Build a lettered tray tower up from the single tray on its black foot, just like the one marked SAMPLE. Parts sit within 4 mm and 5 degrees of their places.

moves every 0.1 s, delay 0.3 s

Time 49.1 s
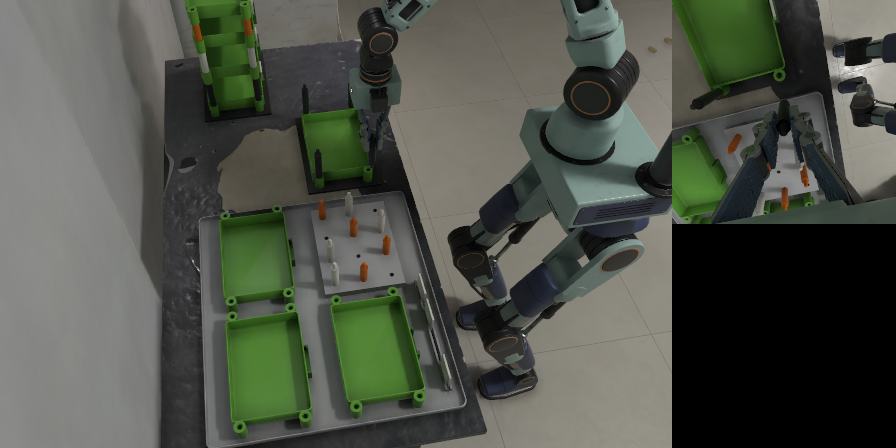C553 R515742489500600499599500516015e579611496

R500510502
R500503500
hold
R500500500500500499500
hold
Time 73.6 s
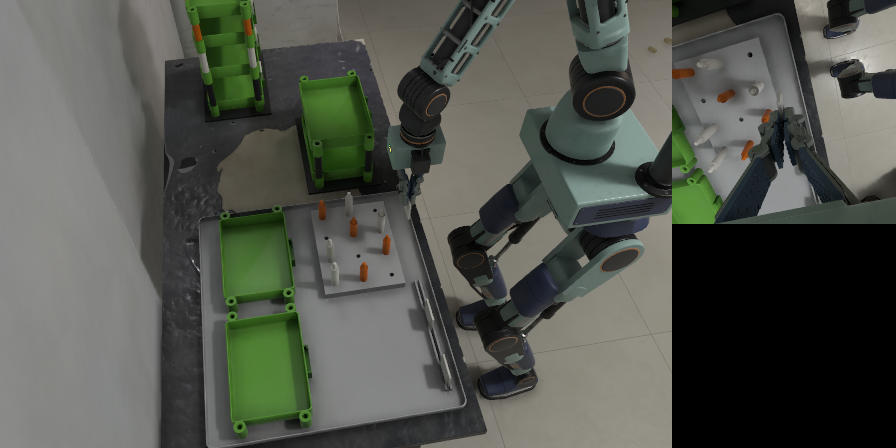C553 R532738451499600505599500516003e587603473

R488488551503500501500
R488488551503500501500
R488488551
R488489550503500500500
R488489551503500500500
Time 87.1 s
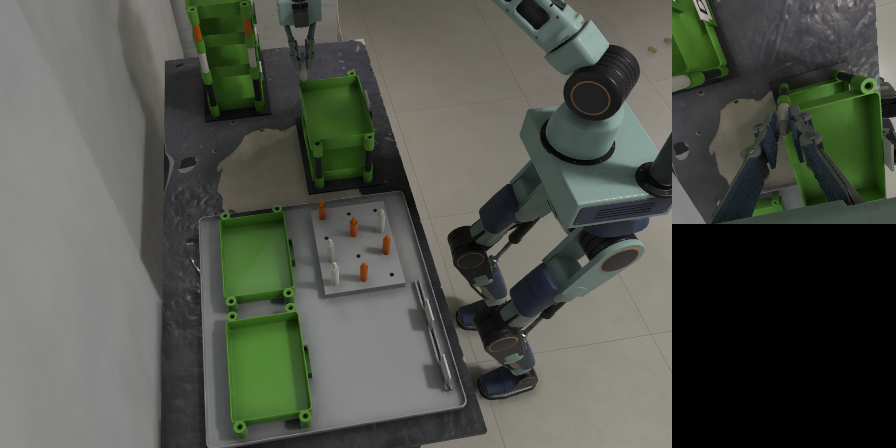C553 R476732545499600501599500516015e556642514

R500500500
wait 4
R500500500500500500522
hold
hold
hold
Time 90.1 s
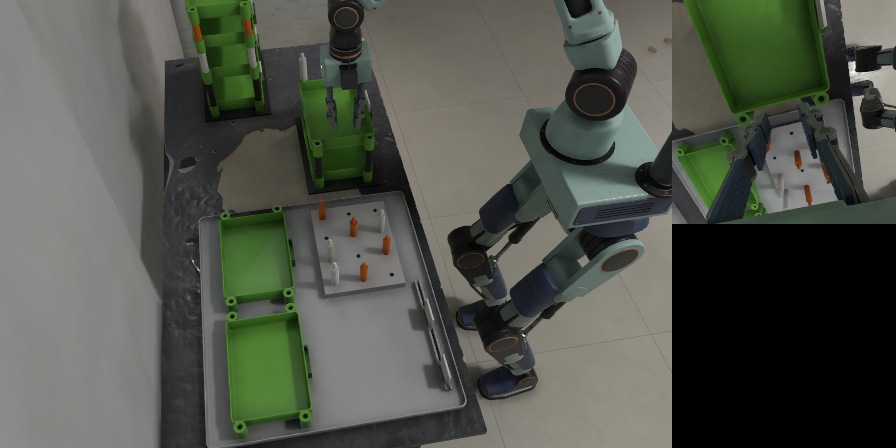C553 R504733487500600501599500516038e576611489

R522520454
R522520455
R520521457
R516521466
R510519478
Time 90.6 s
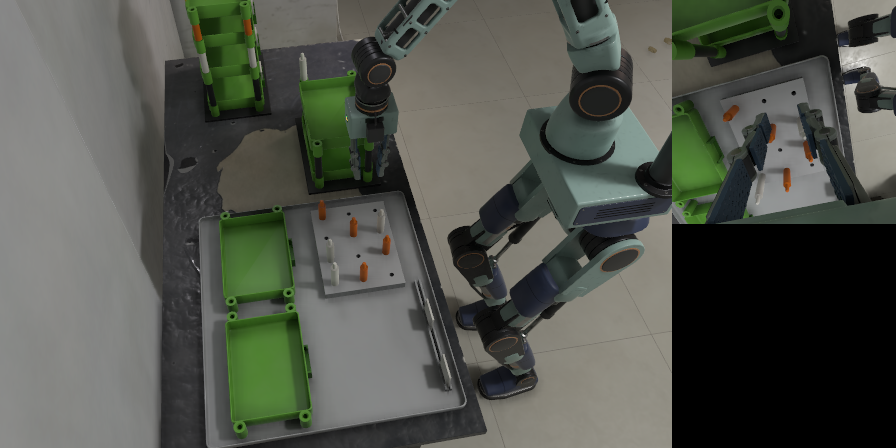C553 R516744462500600501599500515038e574610479

R505513490
hold
hold
hold
hold
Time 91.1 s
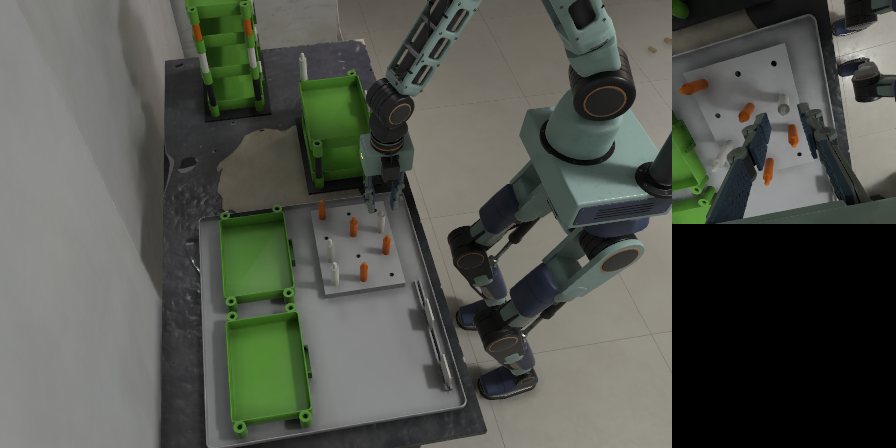C553 R521752451500600500599500516038e570612474

R499509501
R499518501
R499524501
R499524500
R500519500
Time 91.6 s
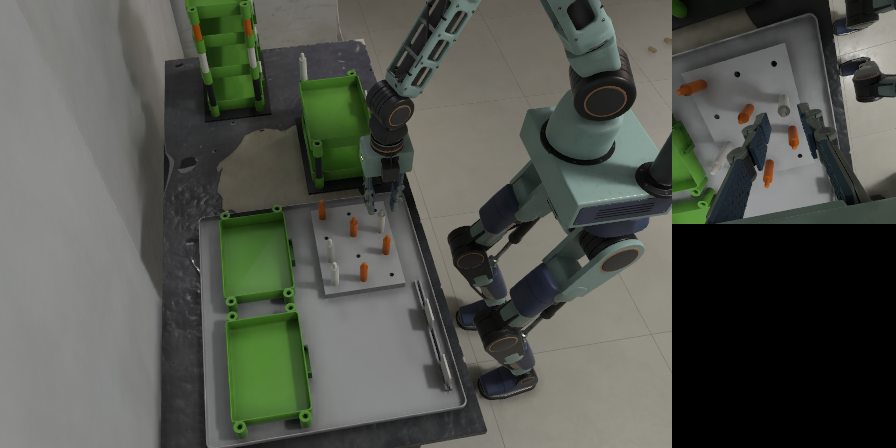C553 R521756452500600500599500515038e567614474

R500513500
R500506500
hold
hold
R500499500500500500462
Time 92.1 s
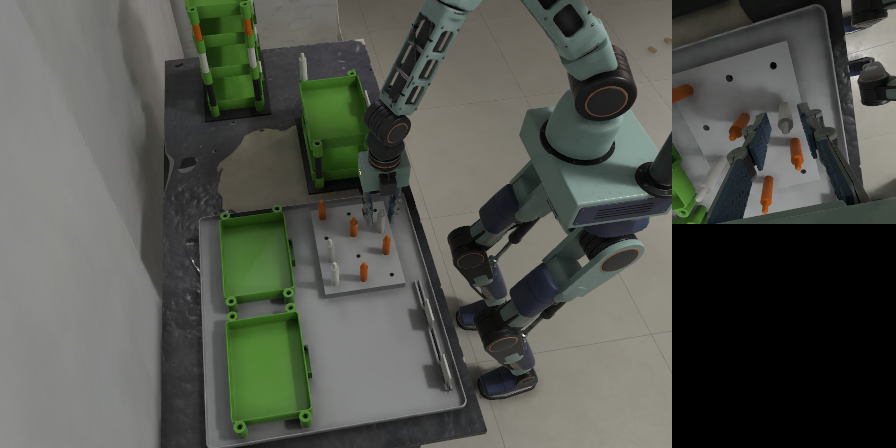C553 R521764452500600500599500515038e561619472

R500500500
hold
hold
hold
hold
R500498500
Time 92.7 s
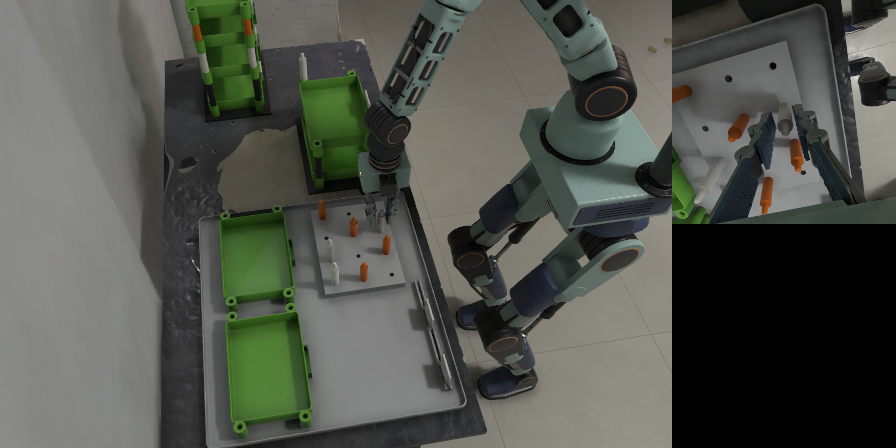C553 R521764452500600500599500515016e561619472

R500489500
R500477500
R500466502
R500460505
R499459512
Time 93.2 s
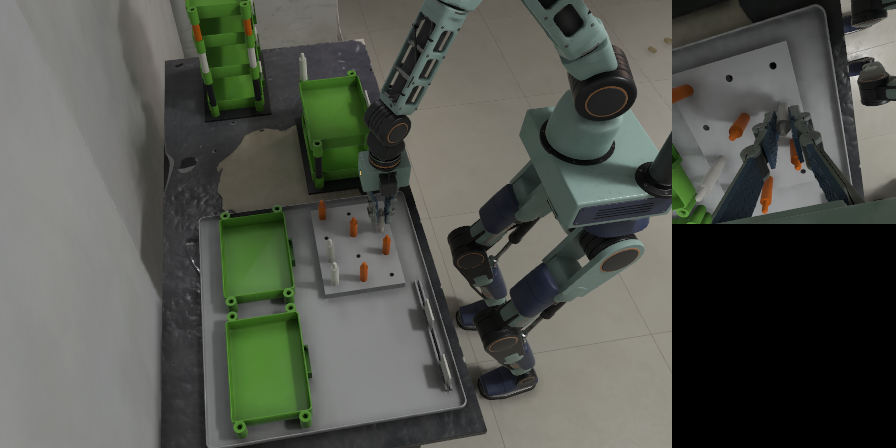C553 R521761452500600500599500515015e565616473

R497461518
R496464525
R495467532
R494471539
R493474544
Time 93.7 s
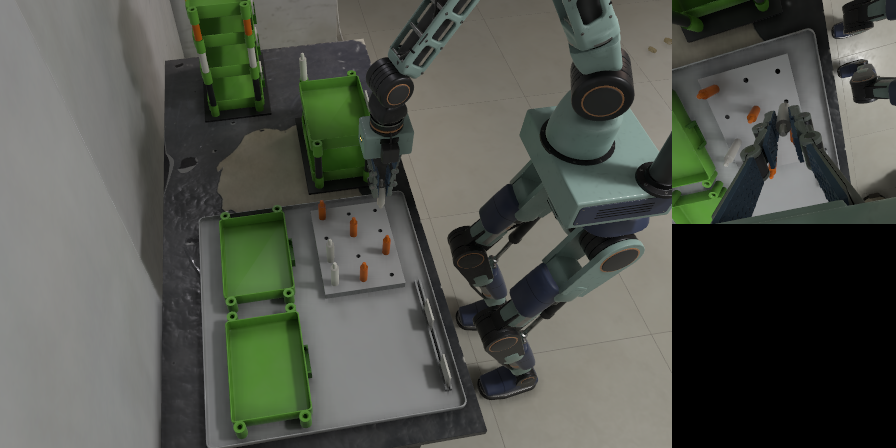C553 R520740458500600500599500516015e580607478

R493478547
R493482549
R492485550
R492487551
R492489552
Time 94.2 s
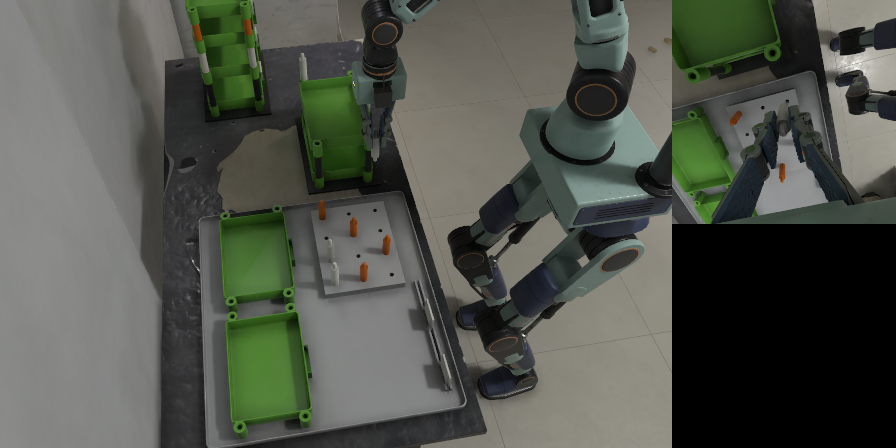C553 R516725480500600500599500516015e588604484

R492491551
R492492551
R491493552
R492495553
R492498552500500500500
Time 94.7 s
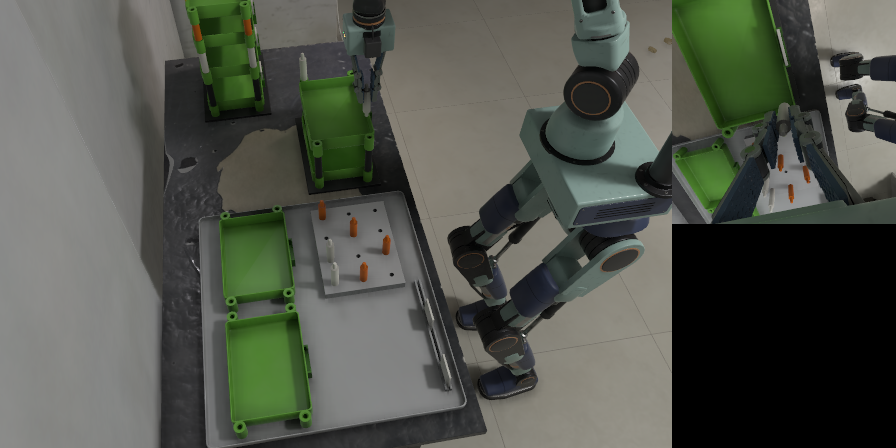C553 R512719508500600500599500516015e587606493

R492501552
R492505551
R493510543
R495515533
R496518520
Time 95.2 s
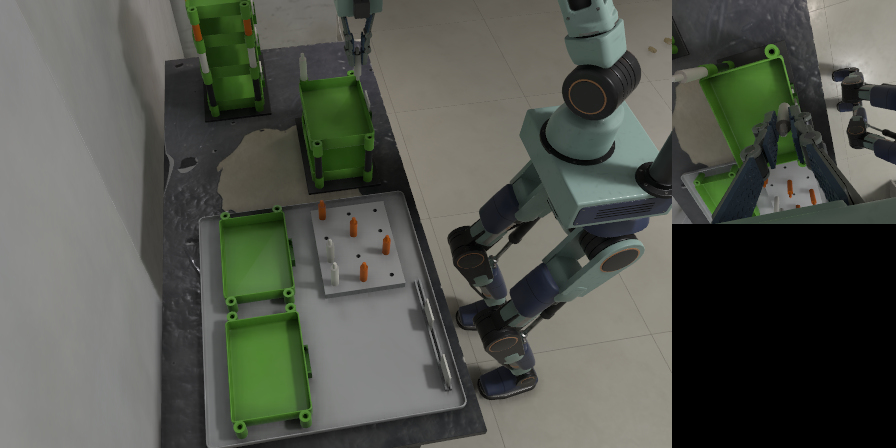C553 R507718537500600499599500516015e580614506

R498517510
R499510503
R500503500
hold
hold
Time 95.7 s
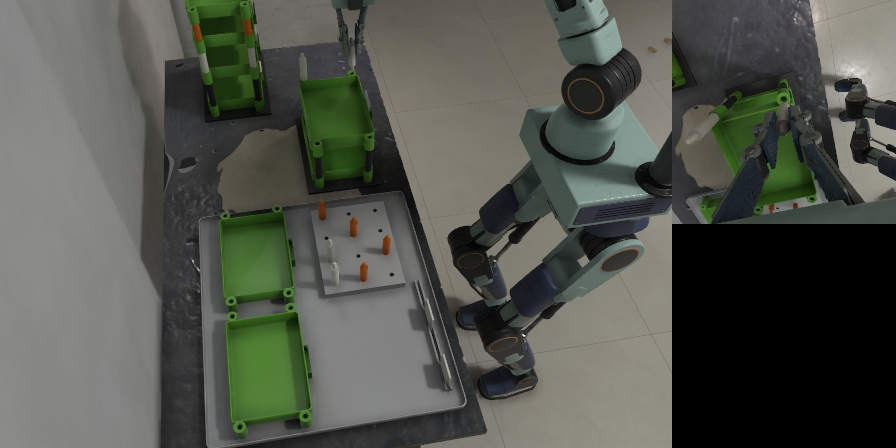C553 R505726550500600500599500516015e576620512

R500500500
R500501501
R500503502
R500504502
R500505501
R500505500
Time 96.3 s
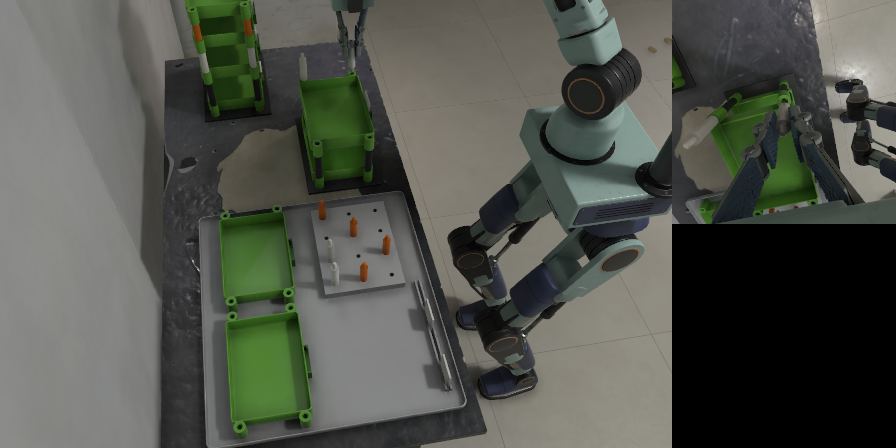C553 R505726550500600500599500516015e576621512

R500505500
R499505500
R500506500
R500506500
R500505500
